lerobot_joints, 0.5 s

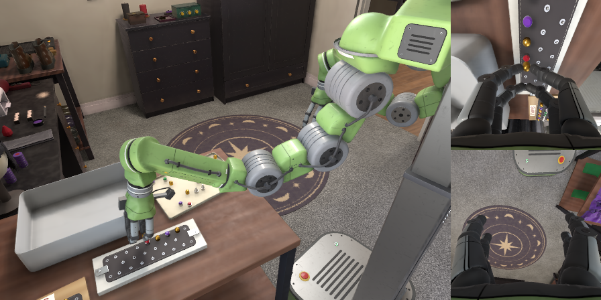R joints -11 -53 92 80 105 165 26, 362 -140 61, 0 0 -100, 0 100 0, 126, tips 18 -74 147, 18 74 147, -18 74 147, -18 -74 147. L joints 62 22 37 60 128 132 55, 337 709 69, 6 24 -97, -97 23 0, 9, tips 18 13 146, 18 -12 146, -18 -7 144, -18 7 144. Torso joints 623. Base. Camera -209 836 705, 63 -51 -59, -65 -76 -4
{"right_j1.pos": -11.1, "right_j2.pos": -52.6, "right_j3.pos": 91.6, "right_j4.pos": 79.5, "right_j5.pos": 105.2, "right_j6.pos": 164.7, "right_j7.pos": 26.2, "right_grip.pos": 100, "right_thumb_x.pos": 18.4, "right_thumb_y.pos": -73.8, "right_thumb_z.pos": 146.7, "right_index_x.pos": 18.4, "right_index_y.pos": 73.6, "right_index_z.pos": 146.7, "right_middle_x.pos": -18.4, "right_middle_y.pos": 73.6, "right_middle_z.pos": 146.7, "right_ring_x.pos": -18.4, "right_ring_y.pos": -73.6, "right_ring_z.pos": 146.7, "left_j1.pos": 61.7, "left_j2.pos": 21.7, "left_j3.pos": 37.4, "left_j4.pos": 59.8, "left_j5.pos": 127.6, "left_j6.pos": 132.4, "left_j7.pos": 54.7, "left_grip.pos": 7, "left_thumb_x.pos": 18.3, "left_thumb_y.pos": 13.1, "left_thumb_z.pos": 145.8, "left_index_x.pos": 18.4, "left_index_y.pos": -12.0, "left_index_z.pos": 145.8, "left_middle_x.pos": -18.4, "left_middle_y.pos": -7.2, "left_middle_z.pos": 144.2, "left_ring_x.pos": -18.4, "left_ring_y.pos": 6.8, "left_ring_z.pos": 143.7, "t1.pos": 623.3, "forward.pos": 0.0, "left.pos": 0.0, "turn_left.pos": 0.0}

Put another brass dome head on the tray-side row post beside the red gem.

{"right_j1.pos": -11.0, "right_j2.pos": -52.7, "right_j3.pos": 91.6, "right_j4.pos": 79.5, "right_j5.pos": 105.2, "right_j6.pos": 164.6, "right_j7.pos": 26.2, "right_grip.pos": 100, "right_thumb_x.pos": 18.4, "right_thumb_y.pos": -73.8, "right_thumb_z.pos": 146.7, "right_index_x.pos": 18.4, "right_index_y.pos": 73.6, "right_index_z.pos": 146.7, "right_middle_x.pos": -18.4, "right_middle_y.pos": 73.6, "right_middle_z.pos": 146.7, "right_ring_x.pos": -18.4, "right_ring_y.pos": -73.6, "right_ring_z.pos": 146.7, "left_j1.pos": 62.3, "left_j2.pos": 28.5, "left_j3.pos": 31.3, "left_j4.pos": 55.9, "left_j5.pos": 131.9, "left_j6.pos": 125.9, "left_j7.pos": 58.5, "left_grip.pos": 0, "left_thumb_x.pos": 18.3, "left_thumb_y.pos": 9.7, "left_thumb_z.pos": 144.6, "left_index_x.pos": 18.4, "left_index_y.pos": -5.5, "left_index_z.pos": 143.4, "left_middle_x.pos": -18.4, "left_middle_y.pos": -6.1, "left_middle_z.pos": 143.0, "left_ring_x.pos": -18.4, "left_ring_y.pos": 5.6, "left_ring_z.pos": 143.1, "t1.pos": 623.3, "forward.pos": 0.0, "left.pos": 0.1, "turn_left.pos": 0.0}
